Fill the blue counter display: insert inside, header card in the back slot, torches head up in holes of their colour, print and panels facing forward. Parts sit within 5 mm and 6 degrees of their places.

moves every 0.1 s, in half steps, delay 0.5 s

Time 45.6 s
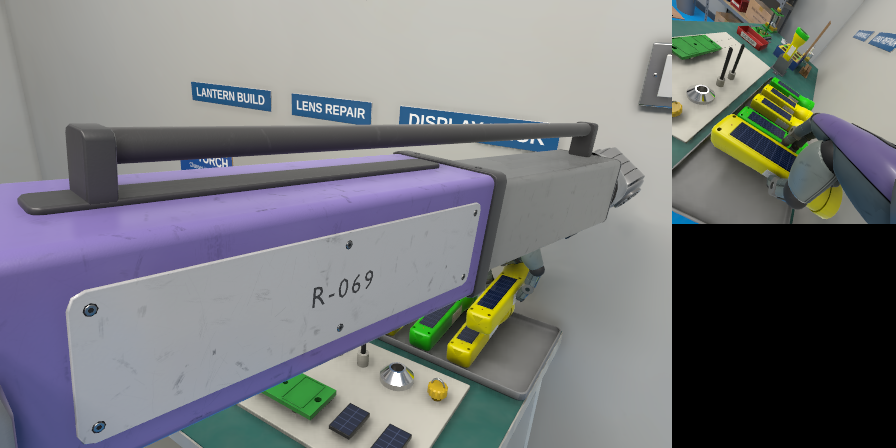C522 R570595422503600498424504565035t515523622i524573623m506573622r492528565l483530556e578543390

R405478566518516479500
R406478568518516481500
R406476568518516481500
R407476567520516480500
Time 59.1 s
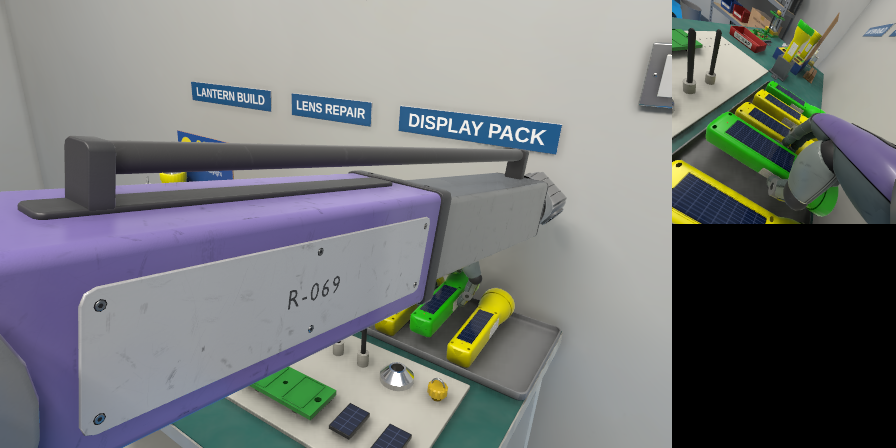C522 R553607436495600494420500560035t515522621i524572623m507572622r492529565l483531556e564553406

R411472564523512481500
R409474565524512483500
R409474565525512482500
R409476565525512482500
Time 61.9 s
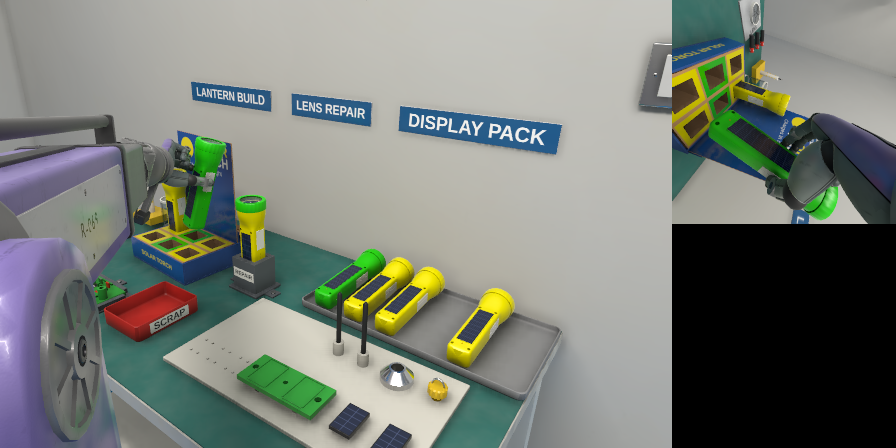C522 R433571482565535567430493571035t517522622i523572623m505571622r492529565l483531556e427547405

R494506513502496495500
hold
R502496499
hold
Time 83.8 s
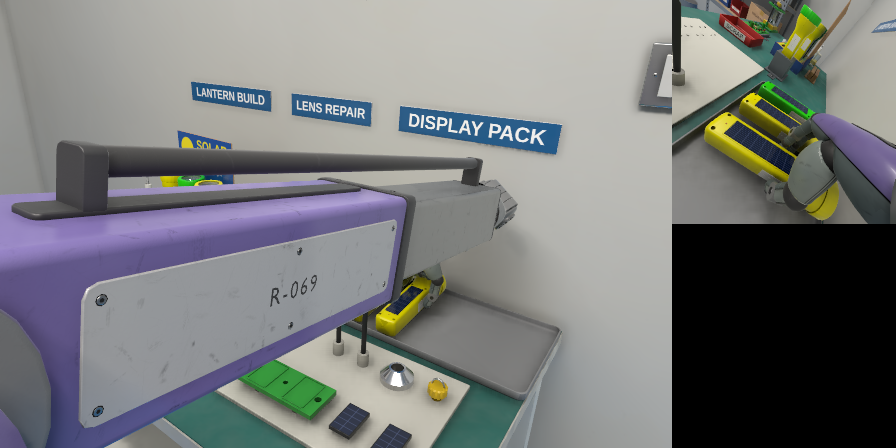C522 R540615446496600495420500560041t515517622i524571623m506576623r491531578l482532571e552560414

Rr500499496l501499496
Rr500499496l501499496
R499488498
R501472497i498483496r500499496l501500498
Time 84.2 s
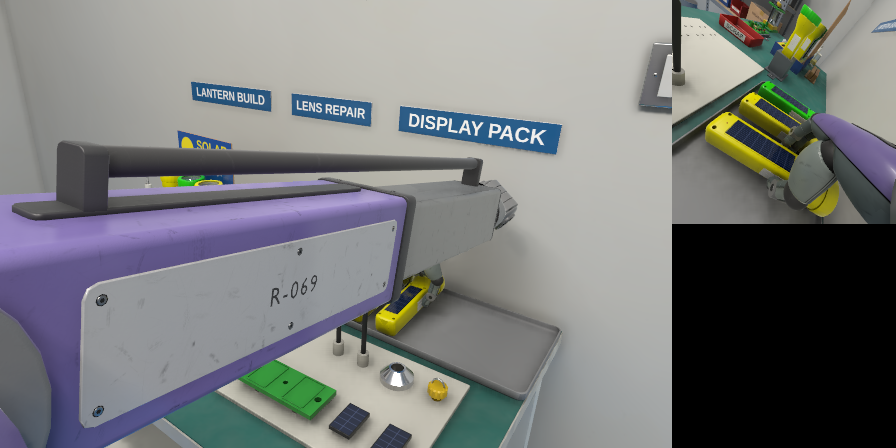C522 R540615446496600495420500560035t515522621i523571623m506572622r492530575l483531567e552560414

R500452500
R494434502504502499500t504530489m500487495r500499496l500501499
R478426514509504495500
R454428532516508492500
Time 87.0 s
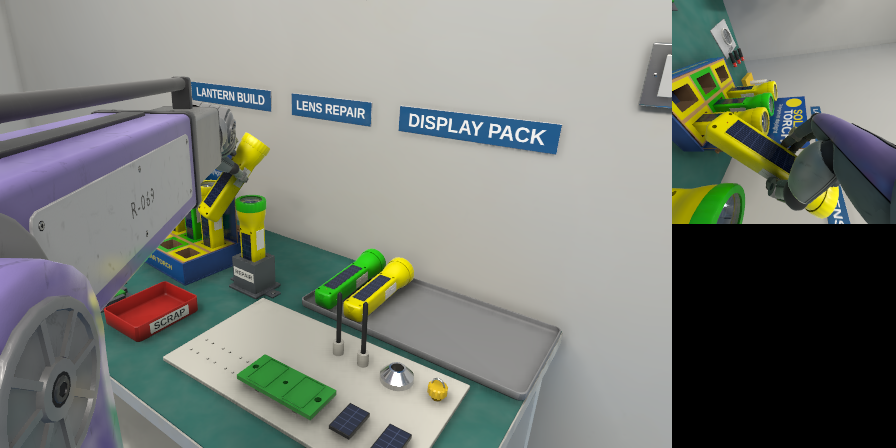C522 R449566477540567562430480568035t515521622i523571623m506571622r492529564l483531557e455533405

R434520530511498479500t502530490i499483496
R434522535514498480500
R434526536516498479500
R433528539516496479500
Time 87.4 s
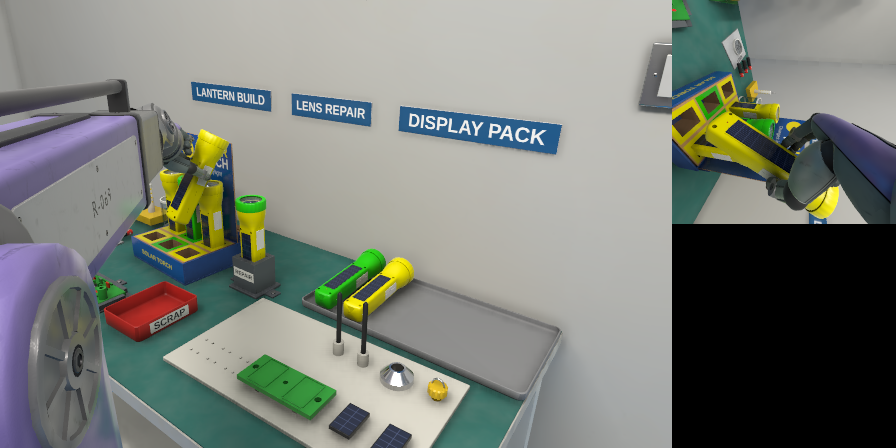C522 R432565475550558565427488567035t515521622i523571623m506571622r492529564l483531557e437534400

R437530542517496477500
R437532544518496479500
R443532542518494481500
R452528539517494483500
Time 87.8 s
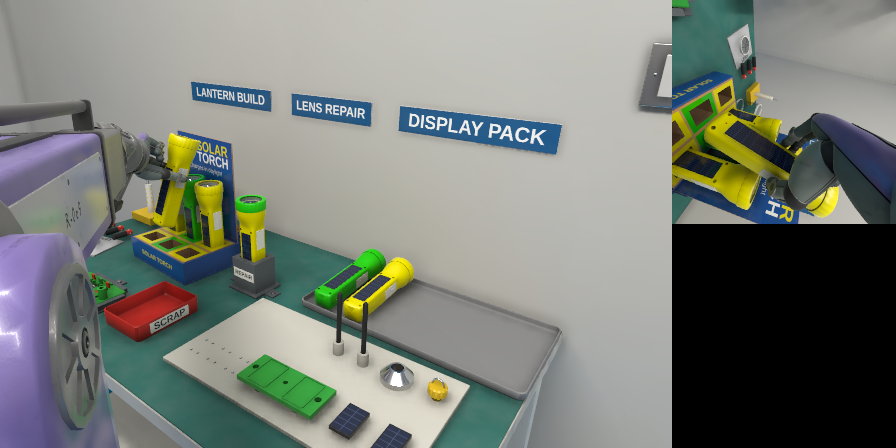C522 R418569482557544569425493566035t515521622i524570623m507571622r492529564l483531557e421541405

R467522531512496487500
R478514523509498490500
R491508510
R497502503
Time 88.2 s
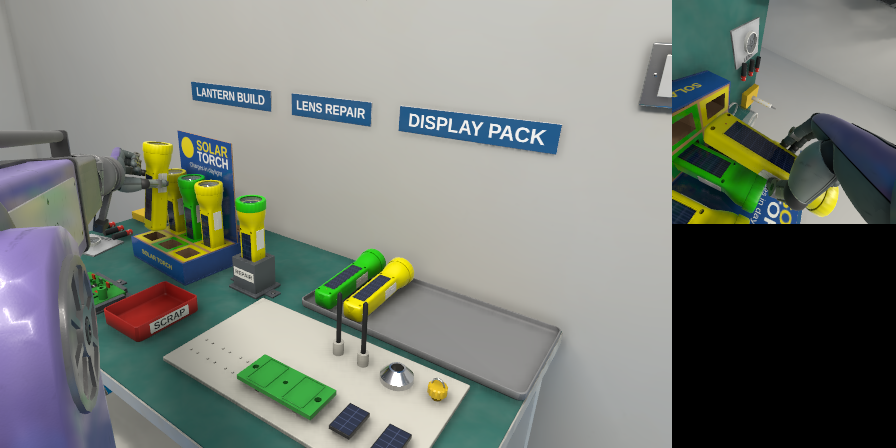C522 R405576491561526575423497564035t515521622i524570623m507571622r492529564l483531557e407553412

hold
hold
hold
R500506500502502499500
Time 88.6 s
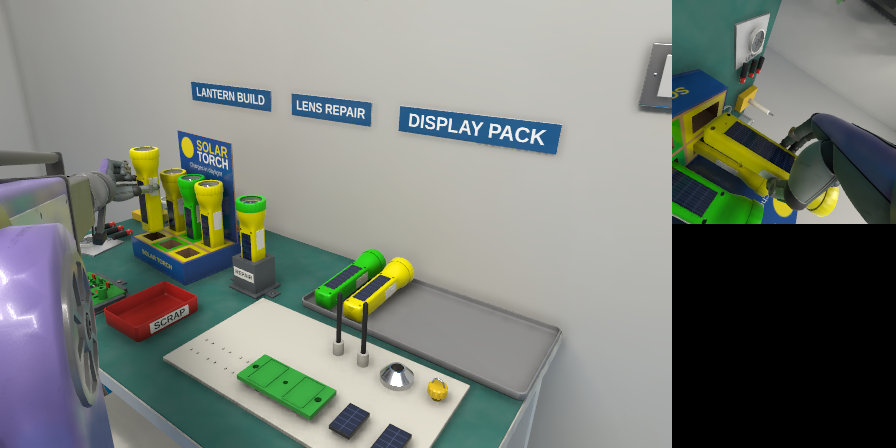C522 R398580497561515578421499562035t515521622i524570623m507571622r492529564l483531557e400563418

R497516503504504499500t504530490
R497522503
R500522500
R502524499
R502528499
R501534497
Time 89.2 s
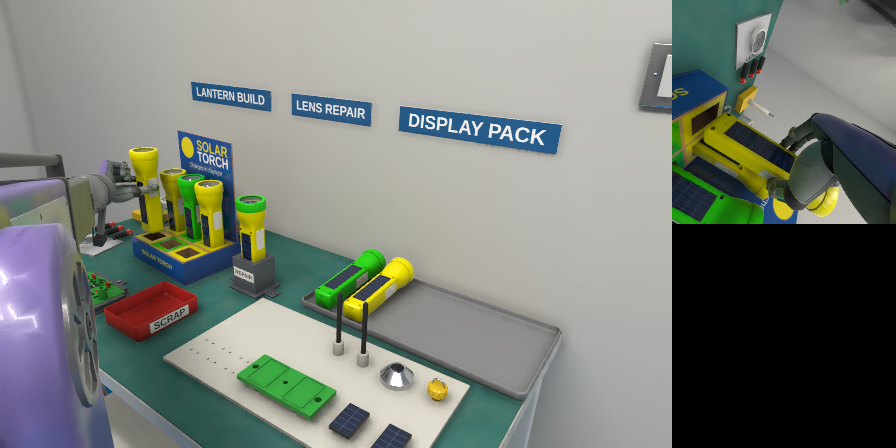C522 R398581498561514578422499562035t515521622i524570623m507571622r492529564l483531557e400564419

R501540497
R501536497
R500528500
R501514497
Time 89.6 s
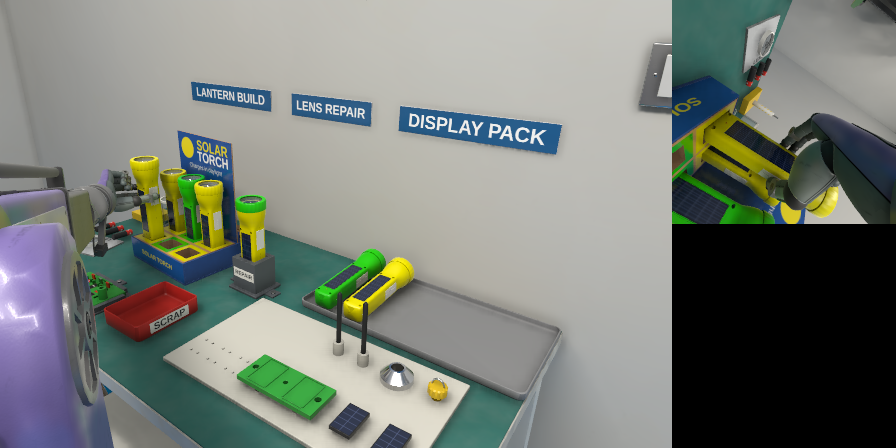C522 R398586498562513577422498563035t515521622i524570623m507571622r492529564l483531557e398569420

R501504497
hold
hold
Rt502516496i499491498m499493498
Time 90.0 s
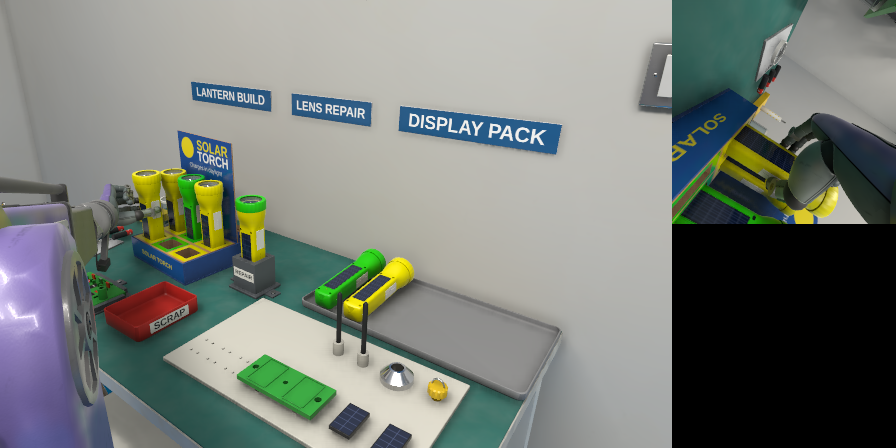C522 R398594498562513577422498563035t515521622i524570623m507571622r492529564l483531557e398576420

Rt501500500i501500500m500499500r500500499
Rt500499500i500501500m500501500r500500499
Rr499500500
Rt500500499i500501500m500501500r499500500
R502498499501500502500i500501500m500501500r500500499
Rt501496500i500505500m500505500r500500501l500500501
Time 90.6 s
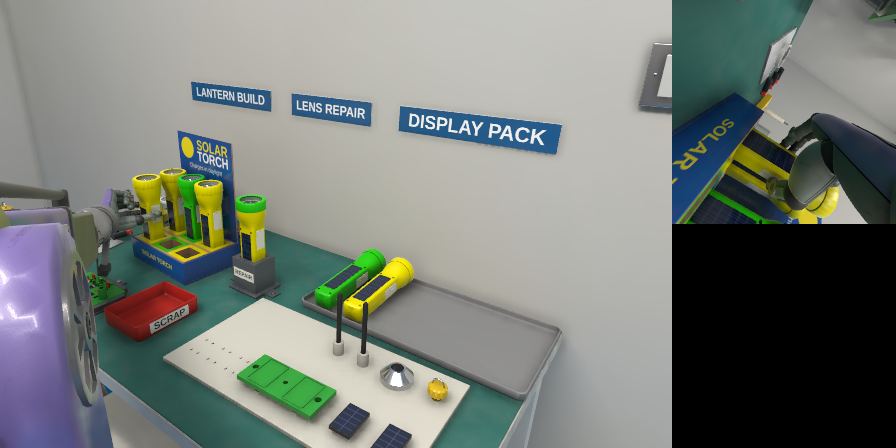C522 R398596498562513577422498563035t515521622i524571623m506571622r492529564l483531557e398578420

Ri500506500m500506500r500500503l500501504
Rt500498500i499504500r499502509l500500506
R499496496t500501500m500501500l500501509
R490494484r500501505l500500505
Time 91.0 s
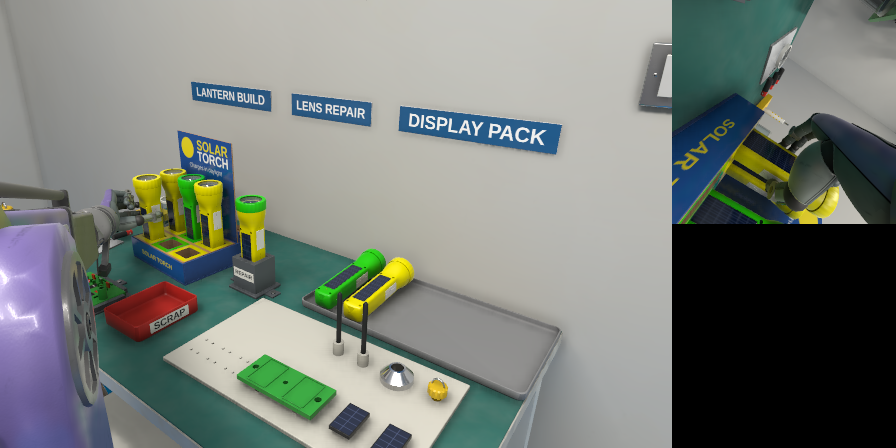C522 R398596498562513577422498563040t515518622i524573623m506573623r492529565l483531557e398578420

R478490470499500498500r500501504
R466488453r500501503l500501502
R464482441498502501500r499501503l500501505
R481472435489502506500l500501505
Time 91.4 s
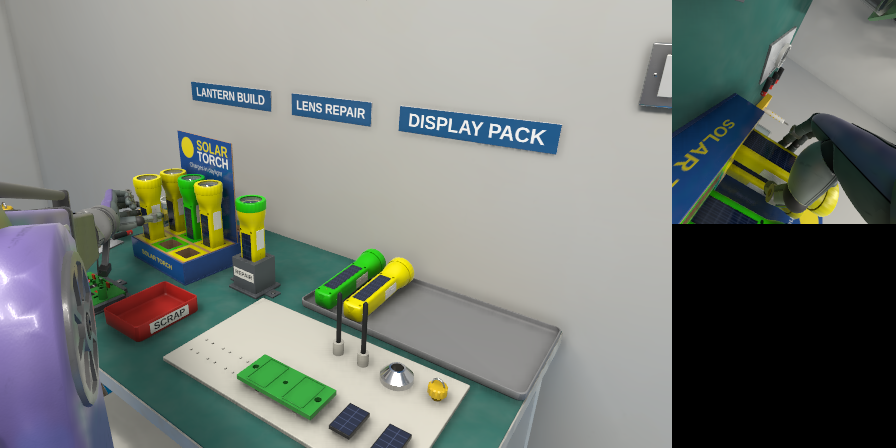C522 R398596498562513577422497563048t515515622i524578623m506579623r492530571l482531562e398578420

R507458438483504511500t500498500i500502500m500502500r500500501
R532450448478506514500
R547448460476506517500
R560448472477506519500
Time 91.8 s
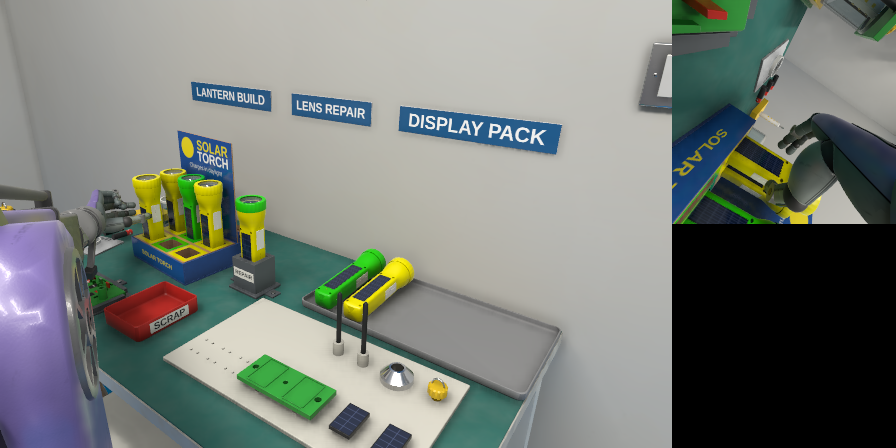C522 R394595493562513577422498563047t515517622i523578623m506578623r492531576l482532566e395577415

R570448481477508519500
R574450488476508517500
R579452495478508516500
R583454500479506518500
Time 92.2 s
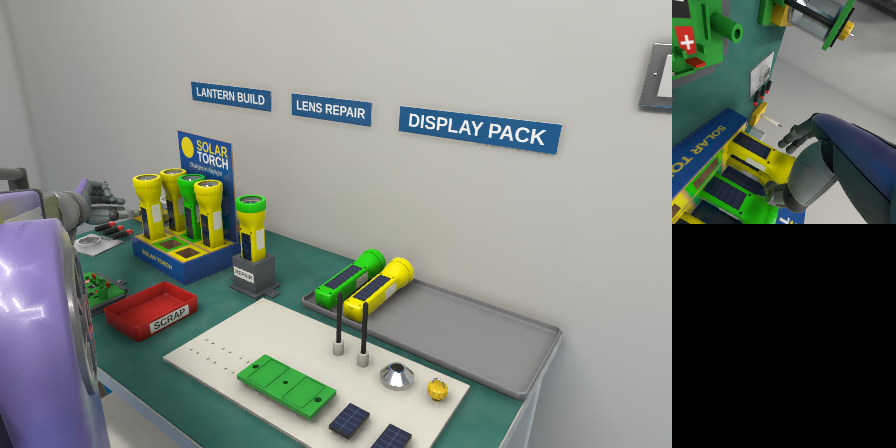C522 R395587480563527573424501565050t515515622i523580623m506580623r491532578l482532570e395565405

R588456502478506521500
R594456502476506521500
R603460503474504522500
R612468504472502523500
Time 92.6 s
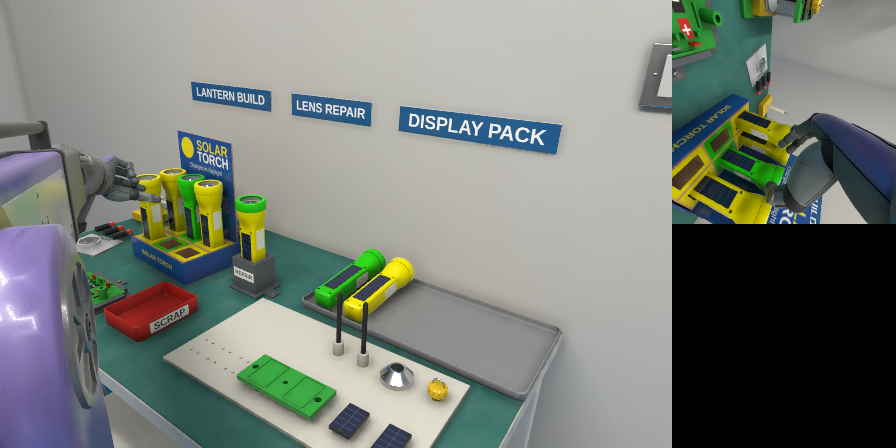C522 R409577476562546564427502569050t515515622i523580623m506580623r491531578l482532570e407548403

R617478505472502523500
R616490503472500523500
R620502501472498523500
R616512498472498523500
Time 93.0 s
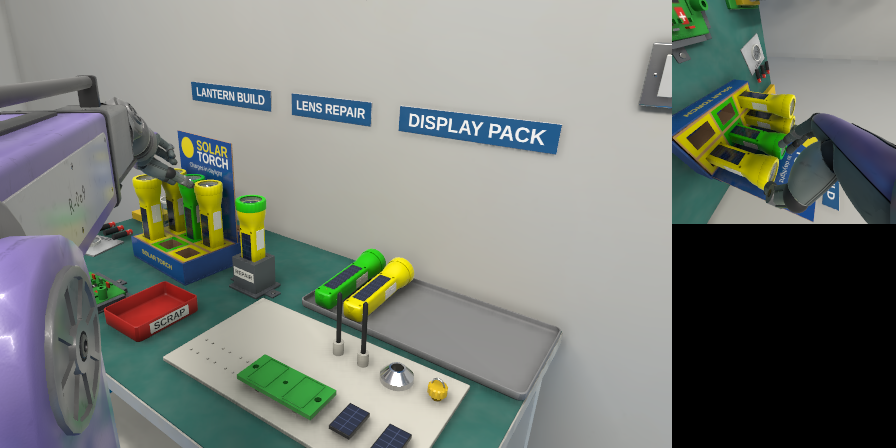C522 R427569476556564552430503571050t515515622i523580623m506580623r491531578l482532570e424534406

R617520494473498525500
R616528490473496525500
R612534485475494524500
R606540483475494524500
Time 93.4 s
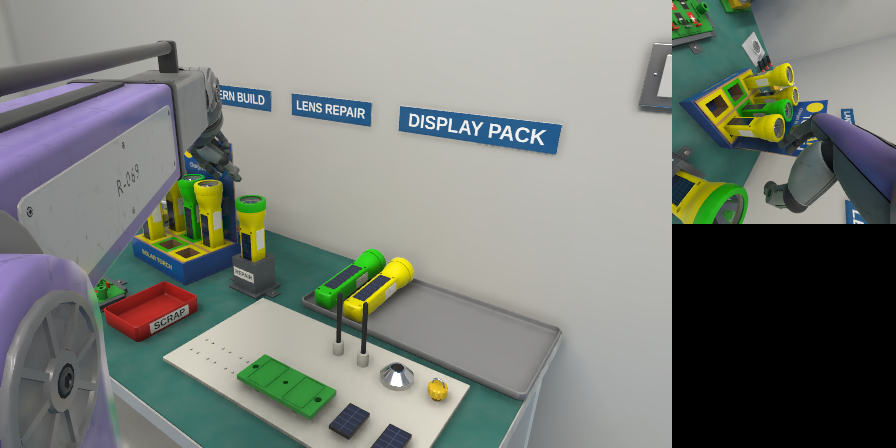C522 R448566477546580539430506571050t515515622i523580623m506580623r491531578l482532570e449523414

R607546478475496526500
R604550475477496525500
R601554474479494525500
R595558474480494522500
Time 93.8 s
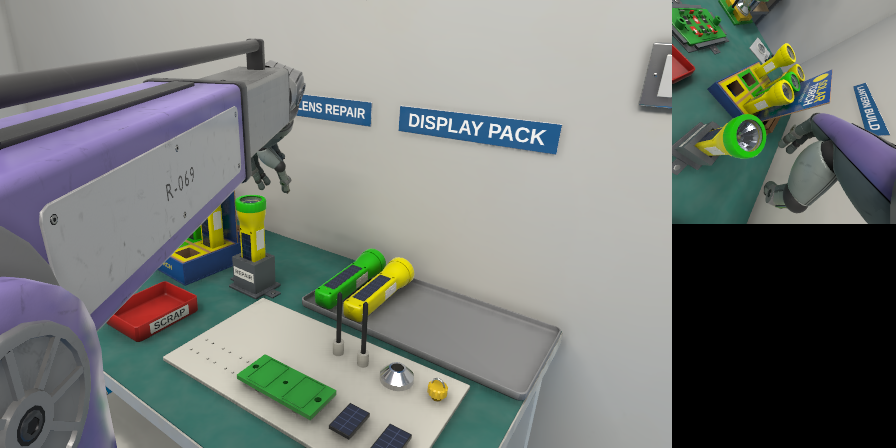C522 R474572475528594521426507567050t515515622i523580623m506580623r491531578l482532570e476522422

R587564475482494521500
R563566479486496516500
R540564486491498510500
R518548491
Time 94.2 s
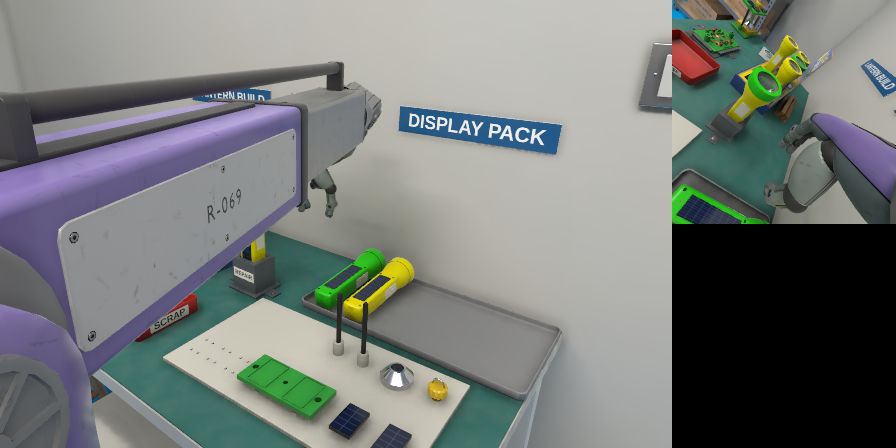C522 R495583470510599506422504563050t515515622i523580623m506580623r491531578l482532570e504529428

R505528496
R499512498500500500500
hold
hold
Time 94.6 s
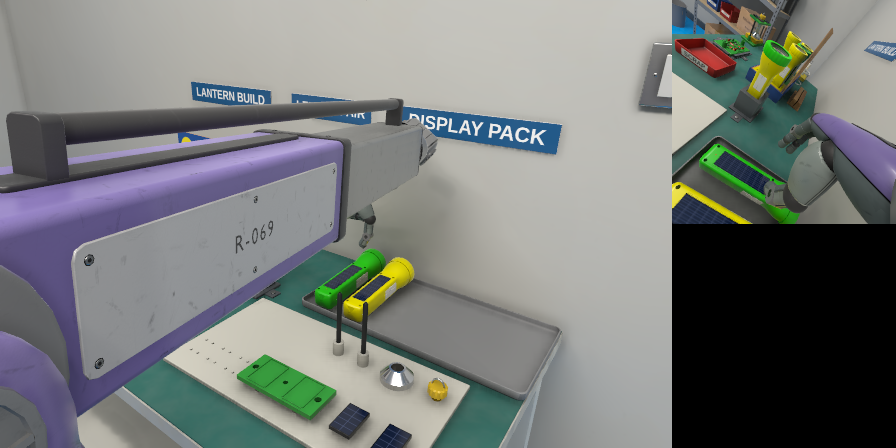C522 R510596466496600495420500560050t515515622i523580623m506580623r491531578l482532570e526542431

hold
hold
R501514497
R501532496
